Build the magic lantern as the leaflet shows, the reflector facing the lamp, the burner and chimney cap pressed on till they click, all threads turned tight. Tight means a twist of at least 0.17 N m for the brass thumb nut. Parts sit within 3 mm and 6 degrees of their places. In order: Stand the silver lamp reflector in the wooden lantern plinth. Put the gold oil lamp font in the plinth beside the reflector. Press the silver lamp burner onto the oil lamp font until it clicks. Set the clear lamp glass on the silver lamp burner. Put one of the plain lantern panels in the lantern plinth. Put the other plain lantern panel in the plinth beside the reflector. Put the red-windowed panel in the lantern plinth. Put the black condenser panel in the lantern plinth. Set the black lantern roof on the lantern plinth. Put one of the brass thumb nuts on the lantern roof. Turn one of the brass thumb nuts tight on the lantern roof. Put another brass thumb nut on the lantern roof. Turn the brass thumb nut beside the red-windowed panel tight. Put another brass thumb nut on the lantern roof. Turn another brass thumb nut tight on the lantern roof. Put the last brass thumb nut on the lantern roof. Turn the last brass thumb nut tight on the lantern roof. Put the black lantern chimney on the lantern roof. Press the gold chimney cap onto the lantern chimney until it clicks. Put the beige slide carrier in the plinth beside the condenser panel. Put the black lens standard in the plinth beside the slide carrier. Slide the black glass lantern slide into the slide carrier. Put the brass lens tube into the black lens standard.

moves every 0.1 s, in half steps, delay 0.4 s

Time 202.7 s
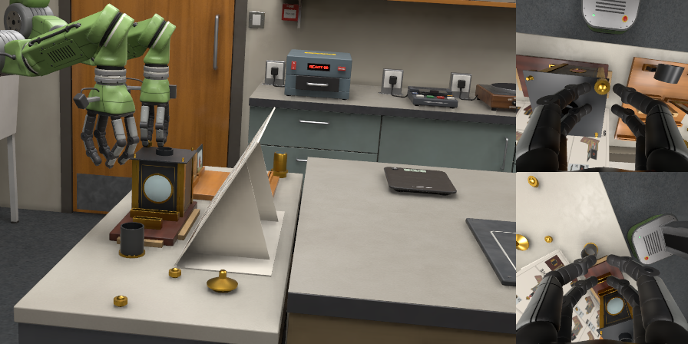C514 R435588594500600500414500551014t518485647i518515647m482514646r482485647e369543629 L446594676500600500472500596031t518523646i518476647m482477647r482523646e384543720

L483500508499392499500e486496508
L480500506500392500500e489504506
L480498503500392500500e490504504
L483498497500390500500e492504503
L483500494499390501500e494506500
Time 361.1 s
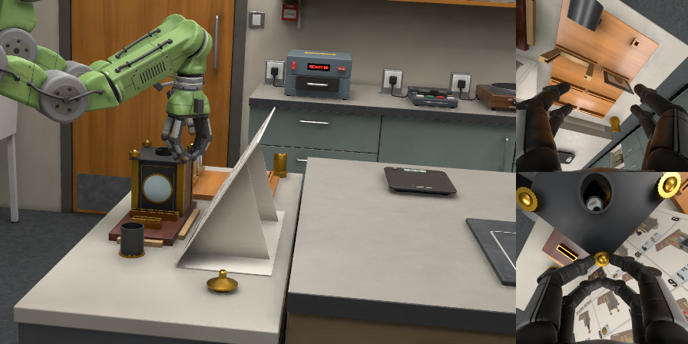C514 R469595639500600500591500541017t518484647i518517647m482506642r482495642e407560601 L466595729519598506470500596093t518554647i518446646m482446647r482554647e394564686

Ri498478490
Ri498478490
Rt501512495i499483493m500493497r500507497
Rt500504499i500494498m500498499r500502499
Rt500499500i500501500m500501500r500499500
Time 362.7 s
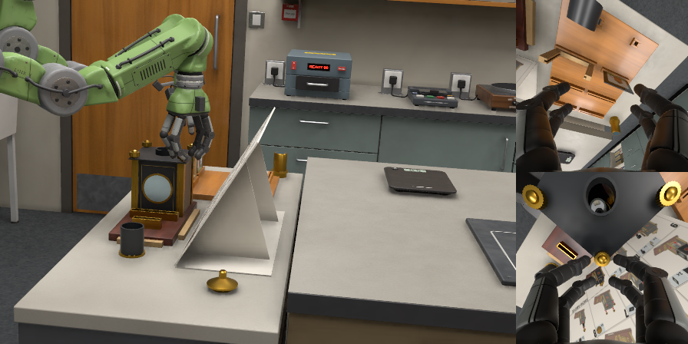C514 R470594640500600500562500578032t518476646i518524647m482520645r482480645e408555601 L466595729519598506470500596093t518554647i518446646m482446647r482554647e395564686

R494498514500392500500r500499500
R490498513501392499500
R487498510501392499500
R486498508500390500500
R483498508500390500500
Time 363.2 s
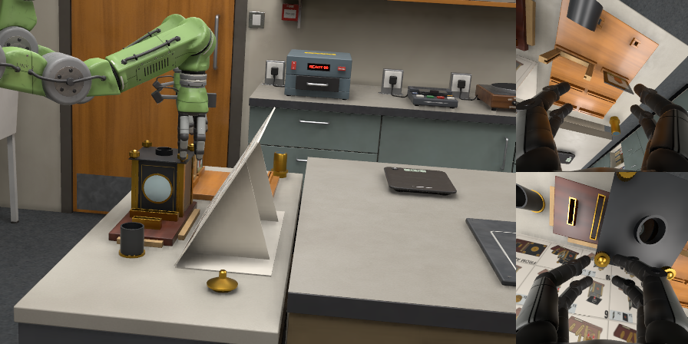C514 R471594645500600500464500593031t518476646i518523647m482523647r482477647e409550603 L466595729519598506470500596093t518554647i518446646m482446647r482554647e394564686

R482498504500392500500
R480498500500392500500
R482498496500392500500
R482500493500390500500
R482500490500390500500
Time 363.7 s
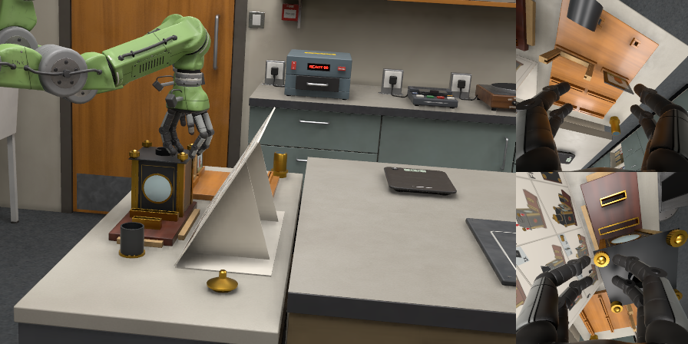C514 R467594648500600500401500515031t518476646i518523647m482523647r482477647e406546604 L466595729519598506470500596093t518554647i518446646m482446647r482554647e395564686

R484498487500392500500
R487498484500392500500
R490498482500390500500
R494498480500390500500
R497498480500392500500
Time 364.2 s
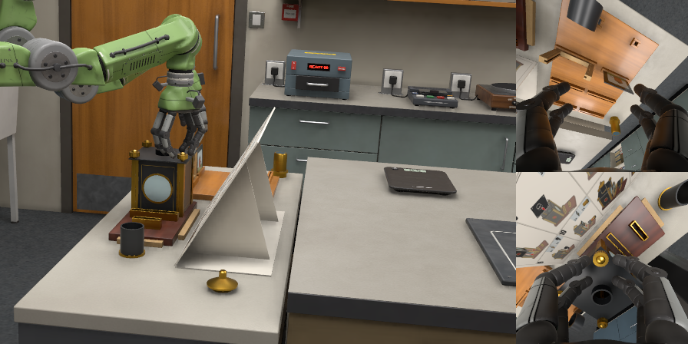C514 R463594646500600500437500422031t518476646i518523647m482523647r482477647e401543601 L466595729519598506470500596093t518554647i518446646m482446647r482554647e395564686

R501500482500392500500
R503504483500394500500
R504504487500408500500e504500496
R506502489500428500500
R504502493500456500500
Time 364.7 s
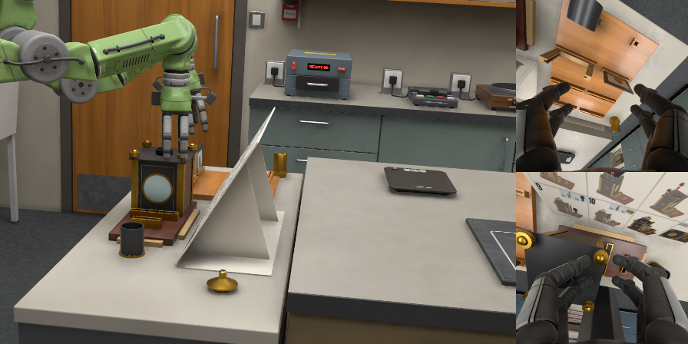C514 R462594641500600500536500407031t518476646i518523647m482523647r482477647e399539598 L466595729519598506470500596093t518554647i518446646m482446647r482554647e395564686

R501498496500478500500t500502500i500497500m500497500r500503500
Rt500507500i500492500m500491500r500508500
R497498497500498500500t500511500i500489500m500490500r500511500
Rt500503499i500494498m500494498r500505498
Rt500507497i500488495m500489495r500511495
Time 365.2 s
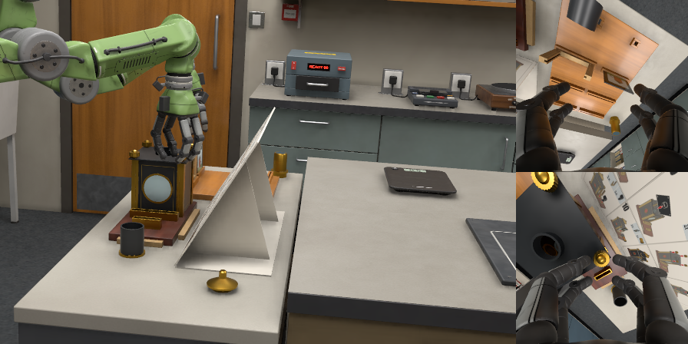C514 R464595639500600500581500441030t518477646i518523647m482522647r482477647e399539597 L466595729519598506470500596093t518554647i518446646m482446647r482554647e395564686

R499500499t500512494i500480491m500484492r500516492
Rt500514494i500480491m500485493r500515493
R496498499500504500500t500515494i500479491m500489495r500511495
R494498500500520500500m500490496r500510496
R493500504500544500500
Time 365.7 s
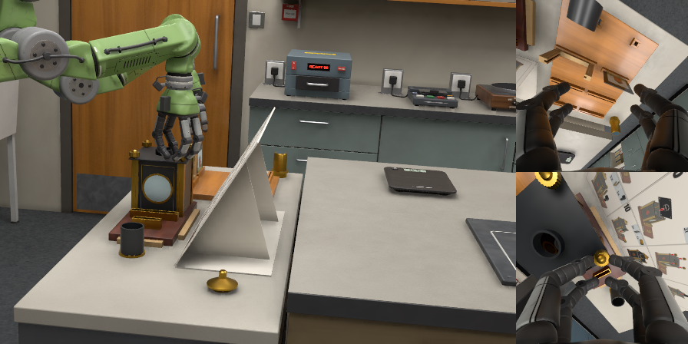C514 R464595639500600500581500442018t518482646i518516646m482506642r482493642e400538597 L466595729519598506470500596093t518554647i518446646m482446647r482554647e395564686

R490500507501576499500
R490498510501600499500
R491498514500610500500
R496500516500612500500
R501500516500612500500
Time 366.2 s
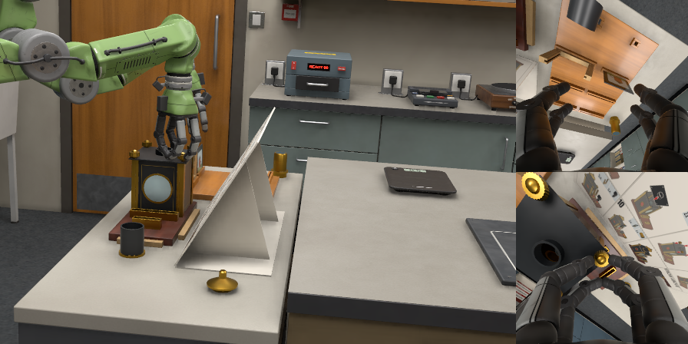C514 R463595641500600500557500418018t518483646i518516646m482505642r482494642e399541597 L466595729519598506470500596093t518554647i518446646m482446647r482554647e395564686

R504498513500612500500
R508498511500612500500
R511500509500612500500
R514500506499612499500
R514500503499612499500
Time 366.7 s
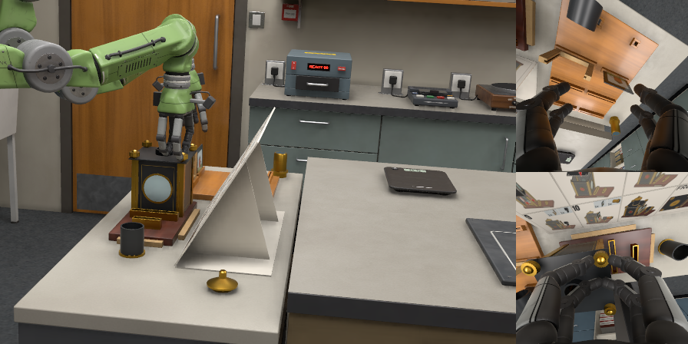C514 R462595645500600500457500410018t518482646i518516646m482505643r482494642e401546601 L465595729519598506470500596093t518554647i518446646m482446647r482554647e395564686

R516498499501612499500
R517498494501614499500
R516500490500612500500
R513500487500612500500
R511500483500612500500
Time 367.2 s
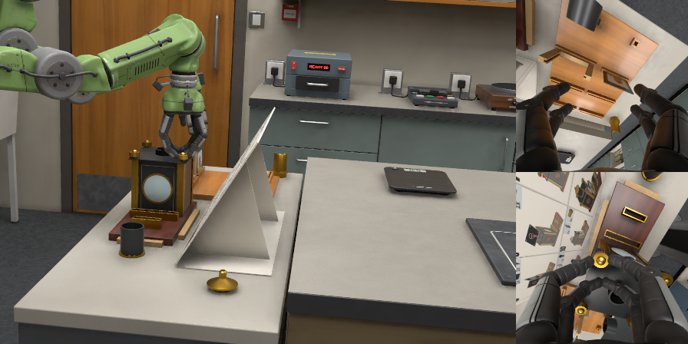C514 R467595648500600500400500505018t518483646i518516646m482505643r482494642e405549604 L466595729519598506470500596093t518554647i518446646m482446647r482554647e395564686

R509500480500612500500
R504500479500612500500
R501500479500612500500
R497500477500612500500
R494500477500612500500
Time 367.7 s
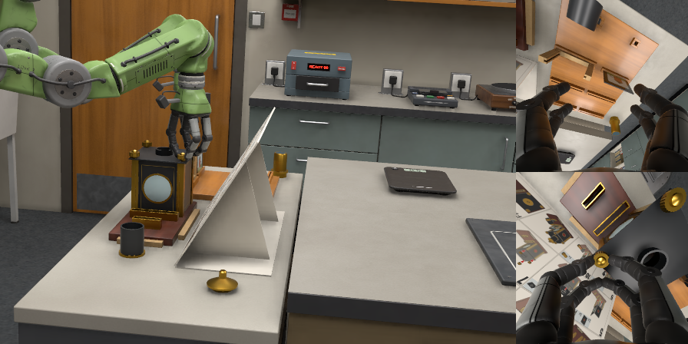C514 R471595646500600500448500585018t517483646i518517646m482505643r482494642e409553604 L466595729519598506470500596093t518554647i518446646m482446647r482554647e395564686

R490500479499612501500
R486500480499612501500
R484500484500610500500
R482500487500608500500
R483500491500590500500
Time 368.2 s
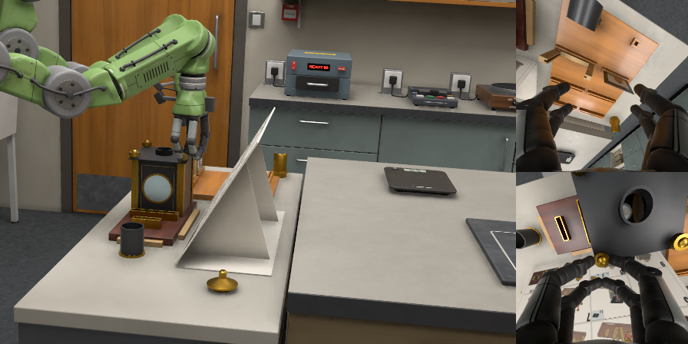C514 R471595641500600500550500587018t518484646i518517646m482505643r482494642e409558602 L466595729519598506470500596093t518554647i518446646m482446647r482554647e395564686

R486500494500566500500
R490498496499536501500
hold
R497500497
hold
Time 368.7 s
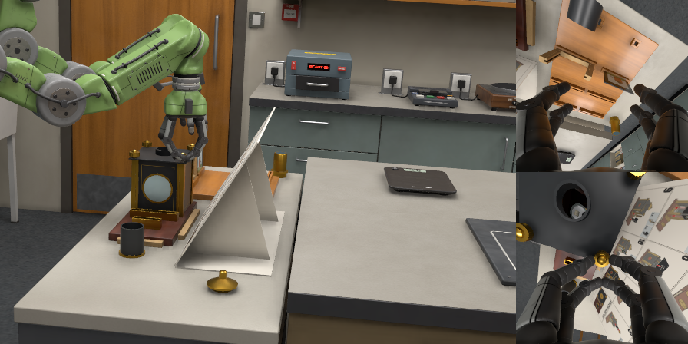C514 R467595639501600500599499515018t518484646i518517646m482505643r482494642e406561600 L466595729519598506470500596093t518554647i518446646m482446647r482554647e395564686

hold
Rt501510497i499483494m500493497r500507497
Rt500503499i500494498m500497499r500503499
R497498497500496500500t500499500i500501500m500501500r500499500
R497500497500490500500i500501500m500501500r500499500e499490499 Le501502501
R501498499500472500500t500498500i500501500m500502500r500498500
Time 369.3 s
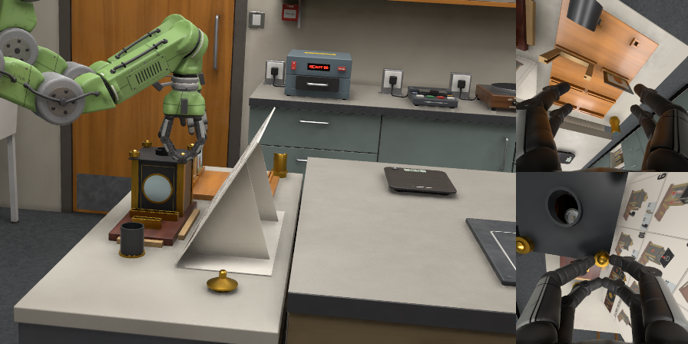C514 R467595639500600500600500510018t518483646i518517646m482506643r482494642e406560600 L466595729519598506470500596093t518554647i518446646m482446647r482554647e395564686

R506494500501450499500t500498500i500501500m500502500r500498500
R508494503501424499500t500495500i500504500m500507501r500493501
R510492507500402500500i500505499m500512502r500489502
R510494510500394500500i500504500m500512503r500489503
R508496511500392500500i500501500m500509502r500492502
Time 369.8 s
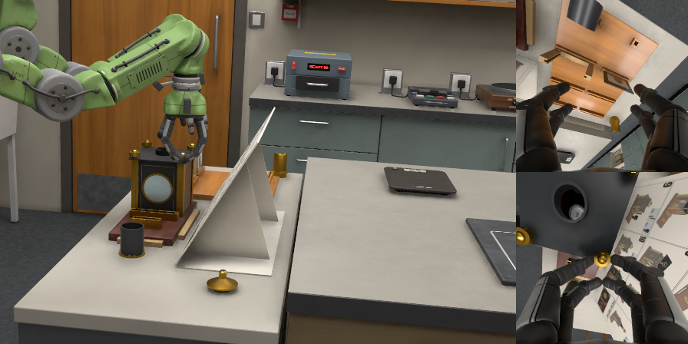C514 R468595639500600500592500538024t518480646i518521647m482509643r482491643e406558600 L466595729519598506470500596093t518554647i518446646m482446647r482554647e395565686

R506496514500390500500r500495501
R501496516500390500500i500499500m500503501r500497501
R497498514501392499500
R494500514501392499500
R490500513500390500500
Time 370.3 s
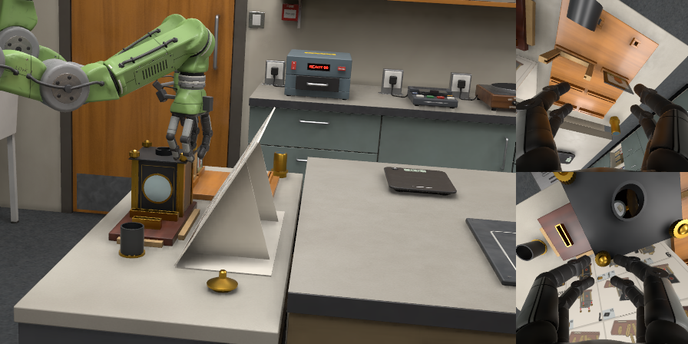C514 R471594642500600499525501597032t518477646i518524646m482522646r482479646e409553602 L466595729519598506470500596093t518554647i518446646m482446647r482554647e395565686

R489496511500392500500
R484498510500392500500
R482498507500390500500
R482498501500390500500
R480498500500392500500
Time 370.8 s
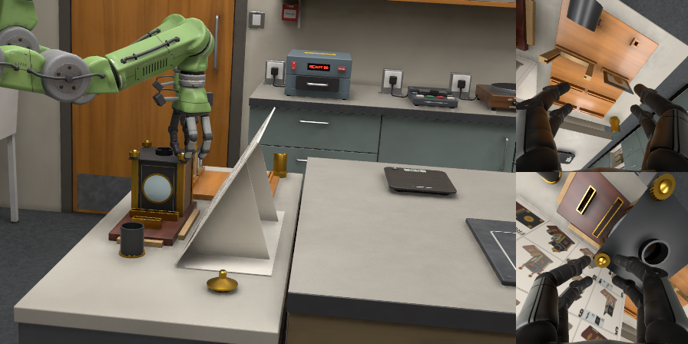C514 R470594646500600500429500571031t518477646i518524646m482523647r482477647e408549604 L466595729519598506470500596093t518554647i518446646m482446647r482554647e395565686

R480500497500392500500
R482500493500392500500
R484498490500390500500
R484498487500390500500
R487498484500392500500
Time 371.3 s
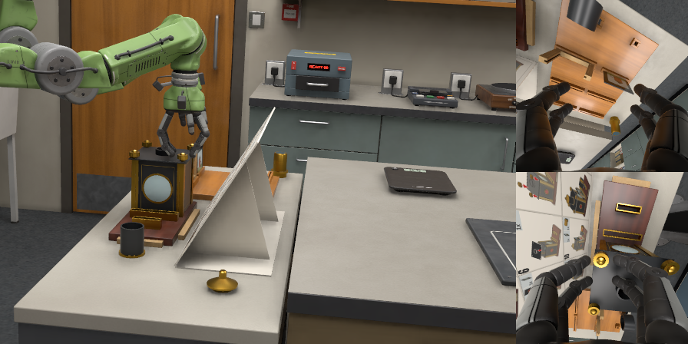C514 R465594648500600500403500474031t518477646i518524646m482523647r482477647e404546603 L466595729519598506470500596093t518554647i518446646m482446647r482554647e395565686

R490498482500392500500
R494498480500390500500
R496500482499390501500
R501502482500390500500
R506502483500394500500
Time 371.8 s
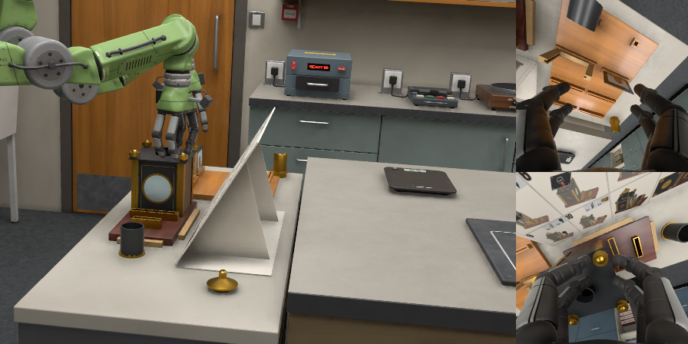C514 R462594644501600500474500403031t518477646i518524646m482523647r482477647e400542599 L466595729519598506470500596093t518554647i518446646m482446647r482554647e395565686

R506502486500410500500e506496497
R504502490500430500500e507506499
R501502493500456500500e506504500
R501498496500478500500t500502501i500498500m500497500r500503500
R500498497500490500500t500507501i500492500m500491500r500509500
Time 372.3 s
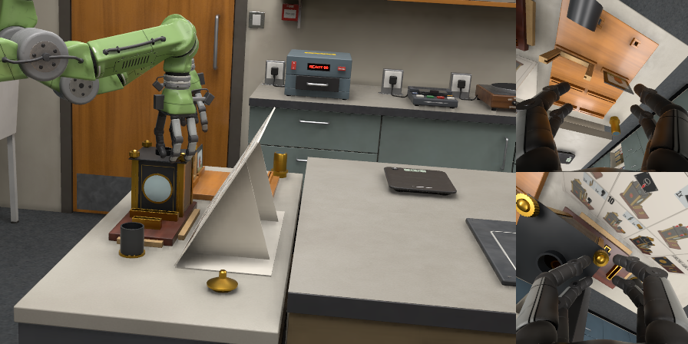C514 R463595640500600500566500425031t518477646i518524646m482523647r482477647e399539597 L466595729519598506470500596093t518554647i518446646m482446647r482554647e395565686

Rt500509500i500491500m500492500r500508500
Rt500505498i500493498m500493498r500507498
Rt500509496i500487495m500487495r500512495
Rt500514494i500480491m500482491r500518491
Rt500514494i500480491m500485493
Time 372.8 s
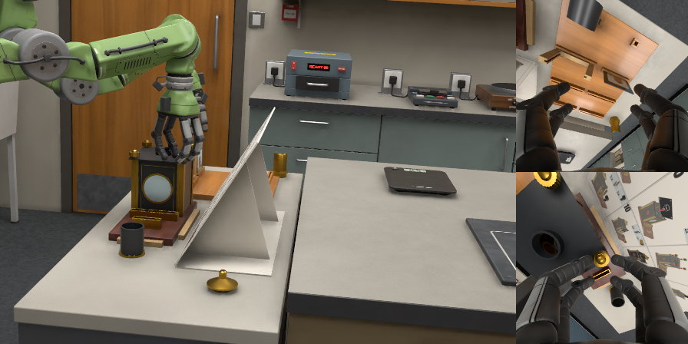C514 R464595639500600500582500442021t518482647i518518647m482517647r482483647e400539597 L466595729519598506470500596093t518554647i518446646m482446647r482554647e395565686

R496498499500504500500t500516494i500479491m500489495r500511495
R494498500500522500500r500510496
R493498504501544499500t500515494
R491498508501574499500
R491498511500600500500
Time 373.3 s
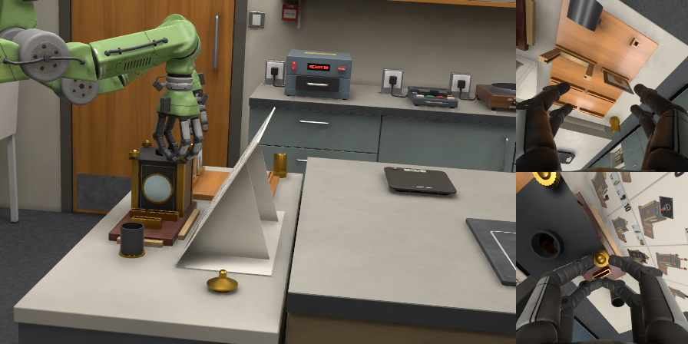C514 R464596639500600500581500441018t518483646i518517646m482506642r482494642e400539597 L466595729519598506470500596093t518554647i518446646m482446647r482554647e395565686

R494498514500610500500
R497498514499612499500
R503498514499614499500
R507498513500614500500
R510498510501612499500
